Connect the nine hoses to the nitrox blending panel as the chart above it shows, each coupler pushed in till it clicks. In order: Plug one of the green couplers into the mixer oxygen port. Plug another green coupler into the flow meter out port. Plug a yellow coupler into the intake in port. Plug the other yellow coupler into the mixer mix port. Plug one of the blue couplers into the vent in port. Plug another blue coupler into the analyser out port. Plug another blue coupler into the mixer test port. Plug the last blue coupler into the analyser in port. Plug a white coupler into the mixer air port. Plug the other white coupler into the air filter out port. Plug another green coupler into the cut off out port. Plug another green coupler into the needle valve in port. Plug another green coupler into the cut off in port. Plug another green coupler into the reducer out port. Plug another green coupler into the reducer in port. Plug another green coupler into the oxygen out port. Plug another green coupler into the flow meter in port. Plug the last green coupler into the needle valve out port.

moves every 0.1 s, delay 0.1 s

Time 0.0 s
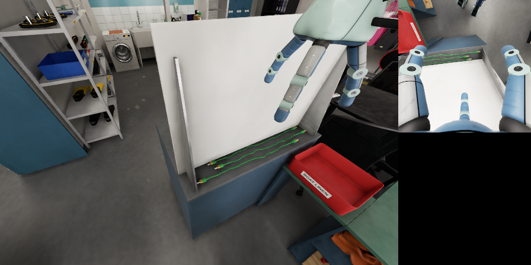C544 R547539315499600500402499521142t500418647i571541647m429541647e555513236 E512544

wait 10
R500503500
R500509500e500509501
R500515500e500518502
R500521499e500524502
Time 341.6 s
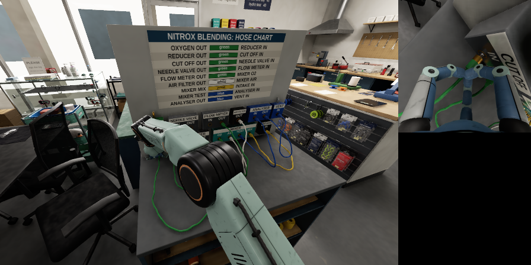C532 R448628398496590542582478553000t500493634i507504628m496510635e505559306 E483532

R498500508500500501500t500520483i483491485m522480472
R497500510
R497500512
R497500512
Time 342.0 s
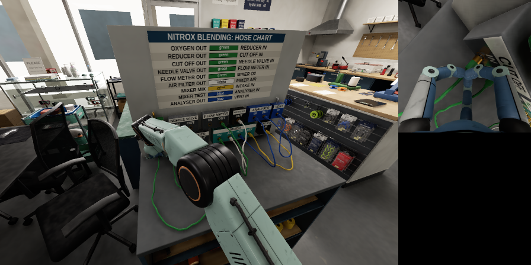C532 R448628399496591542582479553000t500493633i506504628m496510635e504561307 E483532

hold
R498500508
hold
hold
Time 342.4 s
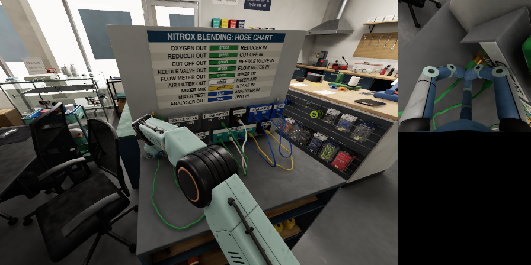C532 R448628400496591542582479553000t500493634i505504628m495510635e504562307 E483532

R499500503500500500500m523480472
R500500501t500511489i491494492m516485481
R500500499t500495497i505502500m498495492
R501499498t500484499i515508504m485503497
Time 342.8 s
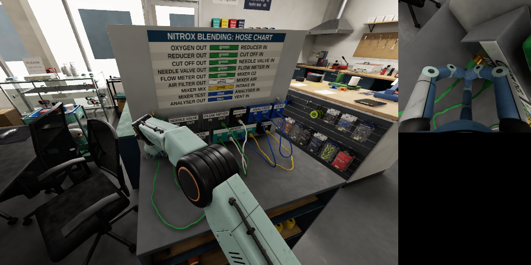C532 R448628400496591542582479553001t500492633i506504628m495510635e505561307 E483532

R501499496t500481501i516510505m482504498
R501499496t500486502i515509504m484505501
R501498496t500495500i511506502m493502501
R502497494
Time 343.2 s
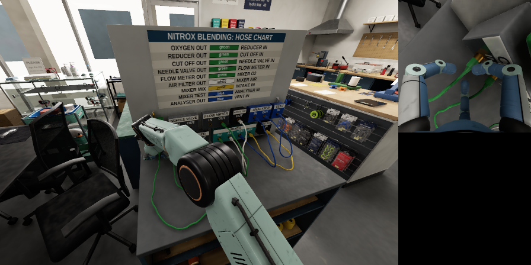C532 R448628398496591542582479553037t500474633i523513632m477513632e506558305 E483532

R503493492i501501501
R503488490i498499500
R504484488i497498500
R504480487
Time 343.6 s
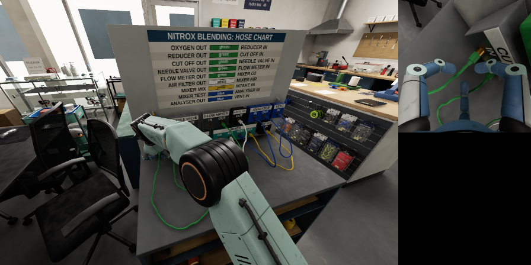C532 R450623394496591542582479553037t500474633i524514633m477513632e508553302 E483532

R504478486
R505478485
R511476480500502500500
R519474473500504500500
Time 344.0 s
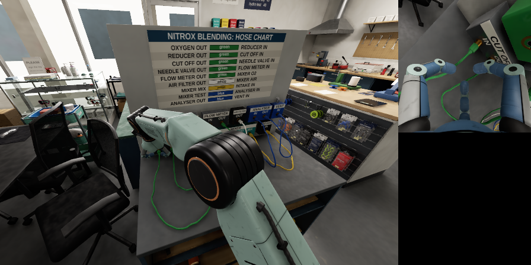C532 R452614388496591542582479553036t500474633i523513633m477513632e511547298 E483532

R529474468500507500500
R536478466501510500500
R540484467501512500500
R542488469501514499500
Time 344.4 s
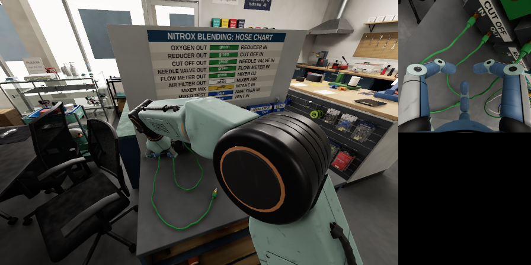C532 R467604373501590544589479541036t500474633i523513633m477513632e524530283 E483532

R546491470501516499500
R548494472501516499500
R548497475501517499500
R549499476501518499500
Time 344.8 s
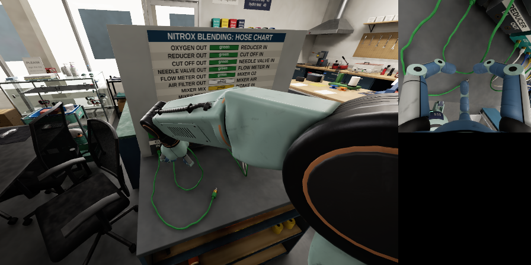C532 R488601360512589545596478518036t500474633i523513633m477513632e537522271 E483532

R550501478501518498500
R552503480501519498500
R552504482501518498500
R552505484502517498500
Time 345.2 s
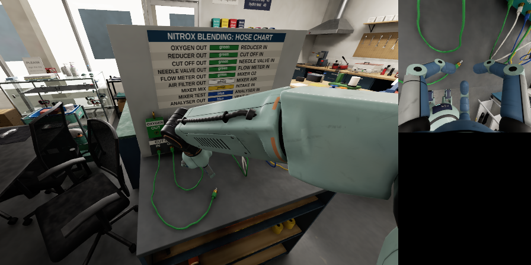C532 R510602351525587542597476492036t500474633i523513633m477513632e546518261 E483532

R553507485502517498500
R553509488501516498500
R553510492500515498500
R553511495501514498500
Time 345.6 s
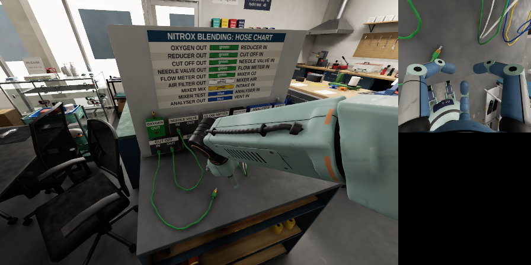C532 R530605346534586538593475472036t500474633i523513633m477513632e550517255 E483532

R546512498501511498500
R537511501500507499500
R527509503500505499500
R519506504
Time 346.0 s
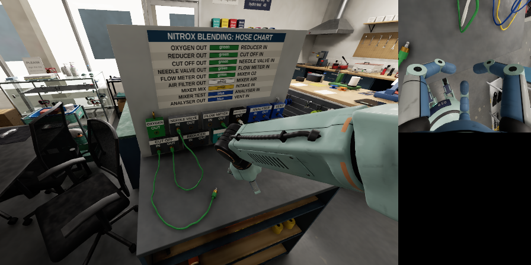C532 R550610345541585533587474458036t500474633i523513633m477513632e549516252 E483532

R509503503500501499500
R503501501500501499500
hold
hold
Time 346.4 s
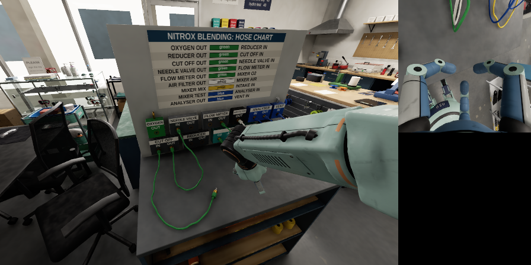C532 R552611346542585532586473457036t500474633i523513633m477513632e549517253 E483532

R496492497
R491483493
R484476489500498501500
R477476487500496501500
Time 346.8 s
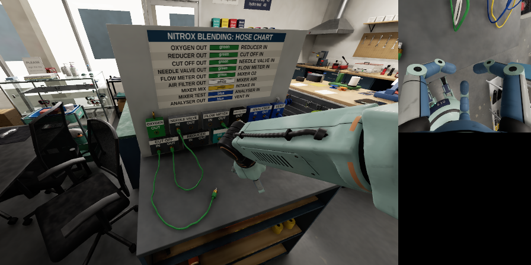C532 R549605343541585533587474458036t500474633i523513633m477513632e551516249 E483532

R469493490499491501500
R463514495498486501500
R464524497498484501500
R466526497498483502500
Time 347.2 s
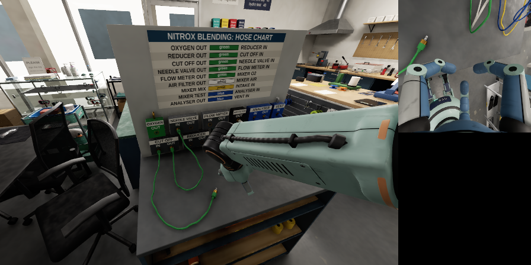C532 R534607340534586538593474475036t500474633i523513633m477513632e553516249 E483532

R467526497498483502500
R468526498498483502500
R468530500498483502500
R471533502499484501500
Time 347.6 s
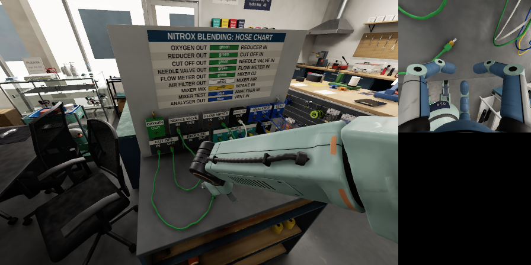C532 R521617340524587542597475496036t500474633i523513633m477513632e552517253 E483532

R483533507499489501500
R496531511
R503523511500498501500
R503515508
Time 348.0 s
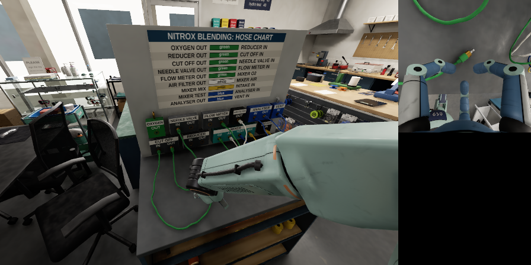C532 R516630343518588544597476509036t500474633i523513633m477513632e545518262 E483532

R501508504
hold
hold
hold
R499507503
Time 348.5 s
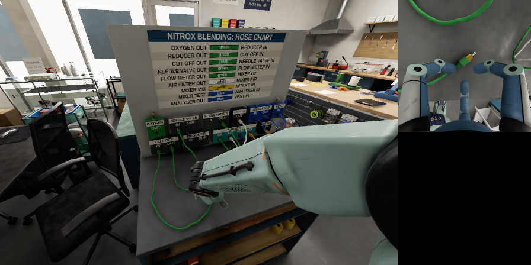C532 R516633344517588544597476510036t500474633i523513633m477513632e543519265 E483532

R498515506
R499519506
R500517504
R500514502
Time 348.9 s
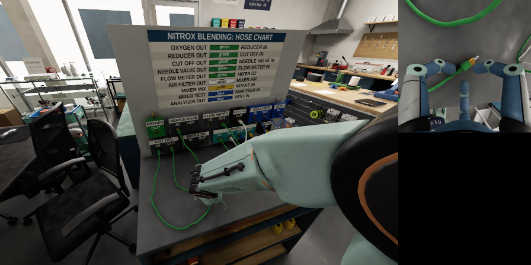C532 R516639346517588544597476510036t500474633i523513633m477513632e540521271 E483532

R500510501
R500506500
hold
R501502500500501500500
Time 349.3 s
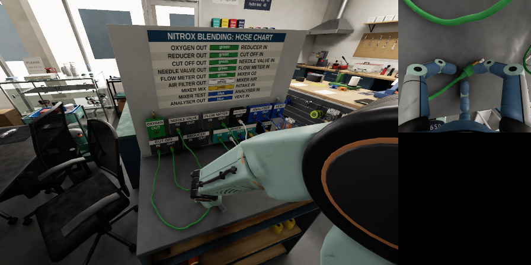C532 R515643347517588544597477510036t500475632i523513633m478513632e538522273 E483532

hold
hold
Rt500504501i495498500m504498501
hold
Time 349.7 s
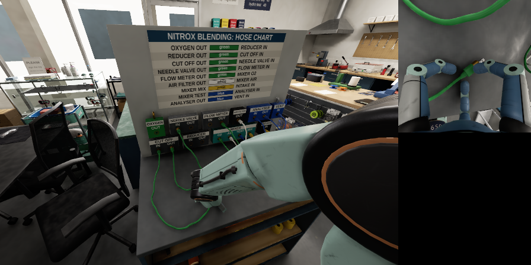C532 R515643347517588544597477509034t500475632i523513633m479513632e538522273 E483532

Rm504497500
Rt500503500i495497500m505497500
Rt500503500m505497500
Rt500504500i495497500m505497500
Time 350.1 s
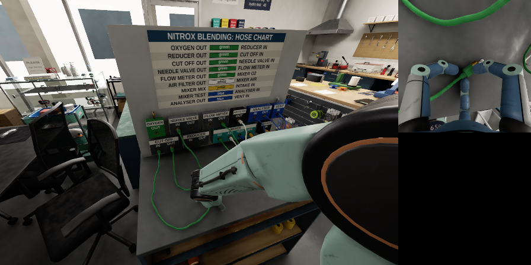C532 R515642347517588545597476509026t500480633i521512633m484509633e538522273 E483532

Rt500504500i499500500m505497500
Rt500504500m505497500
Rt500504499i499500499m501499499
Rt500504499
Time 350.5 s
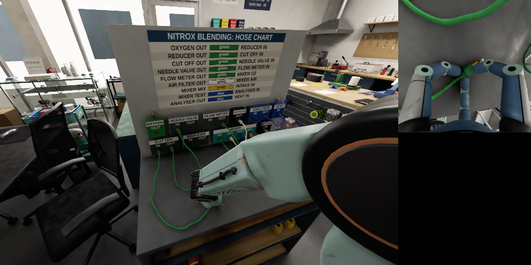C532 R516643347517588545597476509020t500485633i522512633m488507634e538522273 E483532

Rt500504500i499500500
Rt500504500
Rt500504500
Rt500503497i494497497m506496496
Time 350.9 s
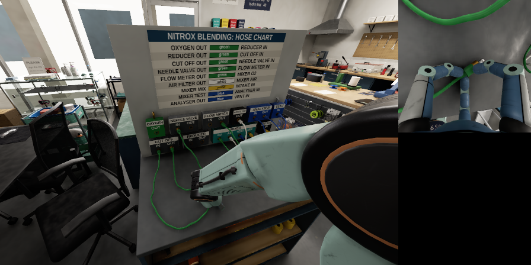C532 R515643347517588545597476509018t500489633i522513632m488507633e538522273 E483532

Rt500510492i484491490m515491488
Rt500516487i477486483m522487480
Rt500516487i480488486m522487479
Rt500514489i492495497m519487483
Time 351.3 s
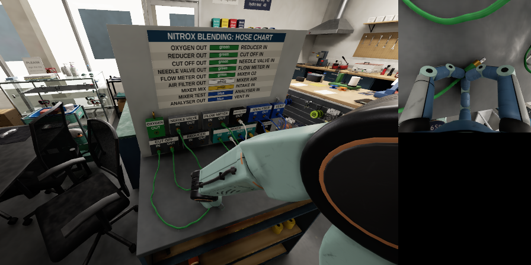C532 R516643347517588544597476509002t500492631i506504621m492508631e538522273 E483532

Rt500510494i502501507m514487489
Rt500507497i508505511m509489494
Rt500508496i507504509m510489493
Rt500510494i505502506m511488490
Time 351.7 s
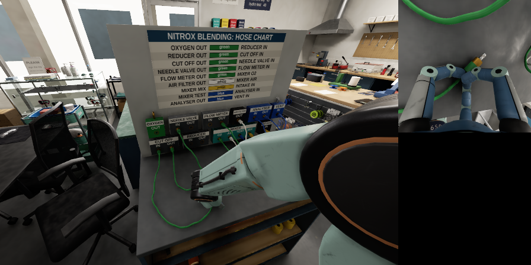C532 R516643347517588544597477509000t500492633i503502622m493509633e538522273 E483532

Ri504501505m512488490
R499496498
R498486495
R497474492500499500500t500511492i503501504m513488488
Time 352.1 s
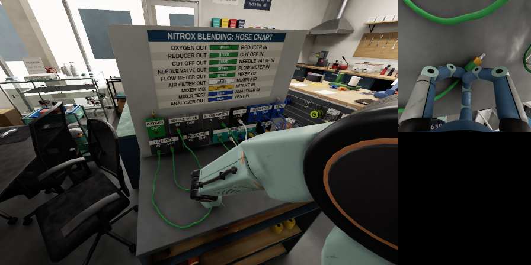C532 R515640346517588544597476509000t500492634i503503623m494509634e540521271 E483532

R495463489499498500500
R496460498499496500500t500512491i501500503m514487487
R498465520499492500500t500514489i499498502m516485484
R501475540499489500500t500514490m516485485
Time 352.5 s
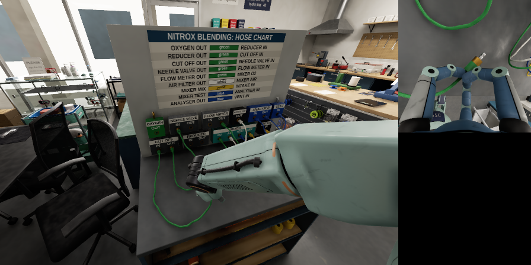C532 R513625347514588545596477516000t500493634i502502622m494509634e545518262 E483532

R503487551499488500500t500511492i503500504m513487488
R503495555499487500500t500512492
R504500555499486500500t500514490i501499503m516485485
R504503556499485500500t500516488i498498501m518484482
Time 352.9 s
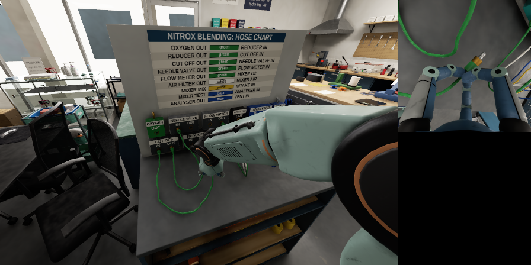C532 R514621367506589545592478532000t500493635i502502623m494509635e542520269 E483532

R504507555500486500500t500518486i496496499m520482479
R501511555500487500500t500519484i494495497m522481476
R497514554500488500500t500521481i493494495m524479472
R493514550500491500500t500522481m524478471
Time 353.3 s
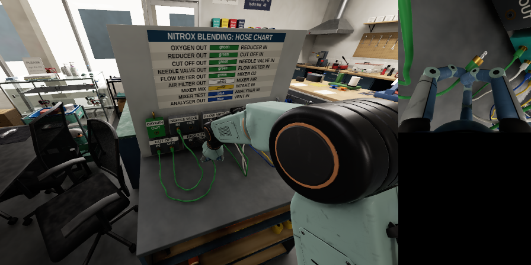C532 R515625391497590544584478550000t500495634i498501622m497511635e539528286 E483532

R491511541501495500500i496495497
R491508532501497500500t500520483i498498502m516476476
R492506523
R495504515t500519484m514476478
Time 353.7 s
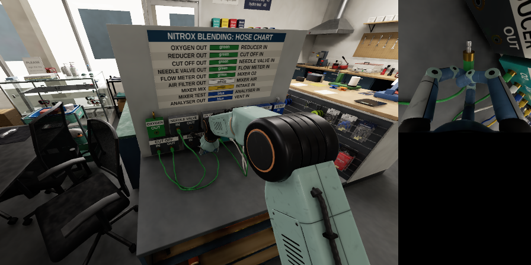C532 R511629409494590543580478556000t500498634i494496618m506512632e535541304 E483532

Rt500517485i500500503m513477480
Rt500514489i504503506m508479486
Rt500510492i507505509m504482491
R499500500t500508494i510506510m500484494
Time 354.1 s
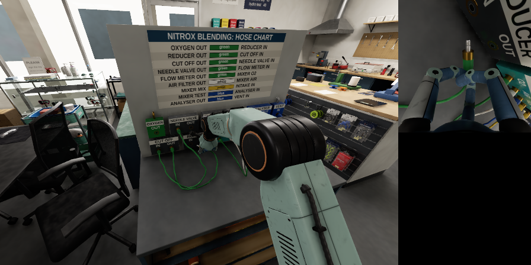C532 R511629410494590544580478556000t500498635i494496620m507512633e535542305 E483532

Rt500506495i511507511m498485496
hold
hold
R501500500503502500500t500508493i508506509m500485494
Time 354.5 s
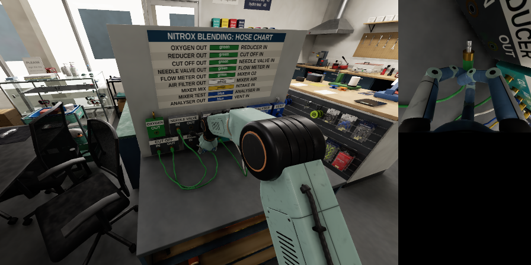C532 R510630410494590544580478556000t500496636i496497621m506511633e535542305 E483532

R502500501507505501500
R503499502509507501500t500510492i507505508m501485492
R503499502509508500500
R502500502510508500500t500511491i506504507m503484491
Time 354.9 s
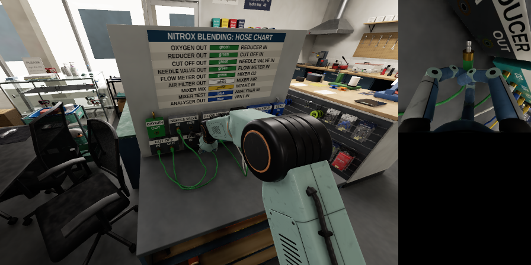C532 R512629411498584554585473545000t500496636i496497621m506511633e535540302 E483532

R501500501510508500500t500509492i507505508m501485492
R500499502510508500500t500507494i509506510m498486495
R500499503510508499500
R500500503508506499500
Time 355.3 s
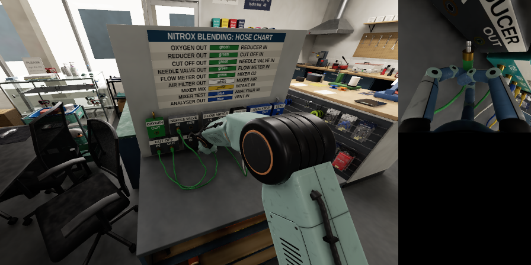C532 R512629412505576565589467531000t500496636i496497621m506511633e533539300 E483532

R499500502507505500500t500508494m499486495
Rt500509493i508505509m500485494
R500499501
Rt500507494i509506510m499486495
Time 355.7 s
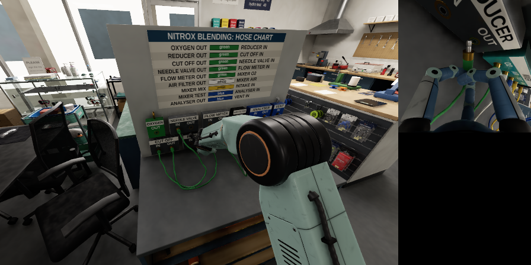C532 R512629413508572569591466525000t500496636i496497621m506511633e532539300 E483532

hold
R501500499
R503500492
R505499484
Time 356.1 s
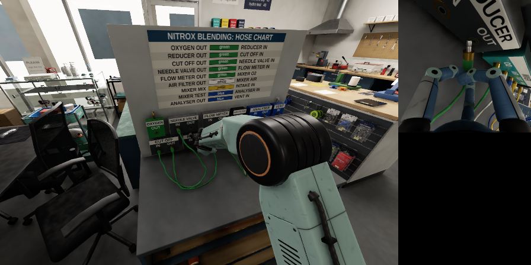C532 R512629411508572569591466525000t500496636i496497621m506511633e532538299 E483532

R507499480496503500500
R508500479491506501500
R507502481488507503500
R507502483487508504500
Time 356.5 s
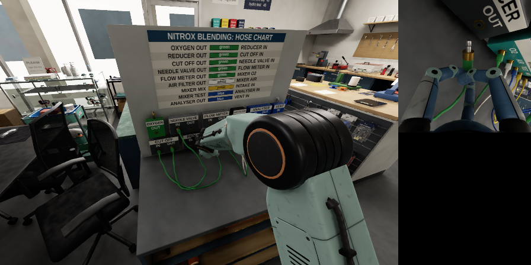C532 R515629404511577563592469522000t500496636i496497621m506511633e534535296 E483532

R506502485487508504500
R506503486487508504500t500508494
R506504488487508504500
R506504488487508505500
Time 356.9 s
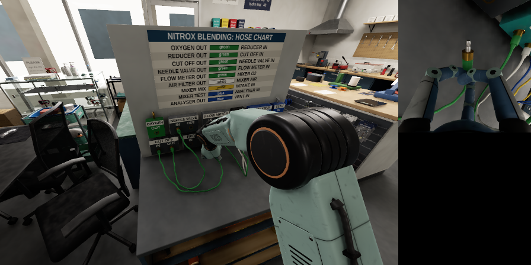C532 R519631396513589544597479515000t500496636i496497621m506511633e535535296 E483532

R505504488487508505500
R506505488488508506500
R506506489488508506500
R507507489488508506500
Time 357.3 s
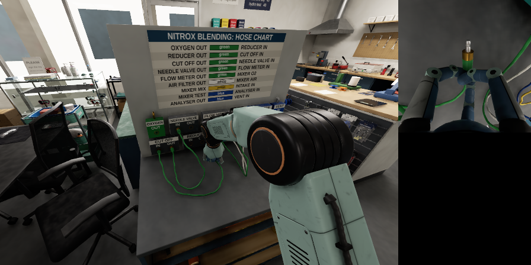C532 R521633391510596528599488507000t500496636i496497621m506511633e536536298 E483532

R507509489488508507500
R507512489489508507500
R506513490490507506500
R505514492492505505500
